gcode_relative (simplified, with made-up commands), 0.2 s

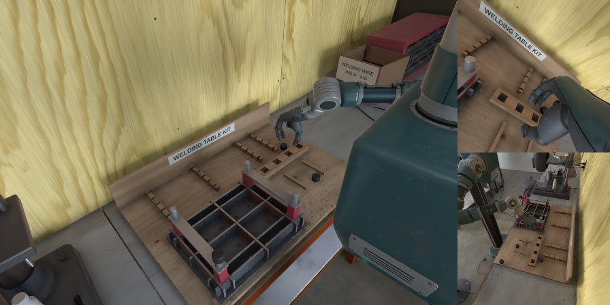R 450 -288 191, -1 0 -100, 100 -7 -1, 40, tips 15 19 124, 24 74 125, 6 74 126, -10 40 66, -22 39 59. Base. Camera 25 371 749, 58 -53 -62, -70 -71 -6

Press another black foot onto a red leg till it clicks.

G91 G1 X-0.4 Y-0.3 Z-19.8 A0.0 B0.0 C0.0 S40.4
